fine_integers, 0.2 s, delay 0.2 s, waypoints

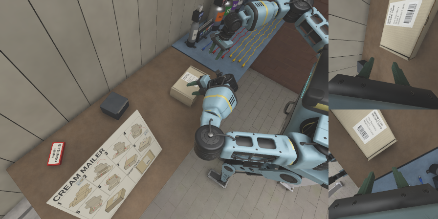R 575 -158 201, 10 7 -99, 95 -29 7, 50. L 539 138 174, 70 6 -71, -71 -5 -71, 50. Base. Camera 356 690 858, 27 -44 -86, -78 -62 7
57525,-15815,20090,25122,18744,1947,5032,53876,13781,17423,-18108,16845,-6902,5043,0,0,0

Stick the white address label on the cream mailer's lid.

57547,-15836,19725,25084,18720,2160,5032,53890,13805,16979,-18119,16852,-6884,5043,-8,5,-5
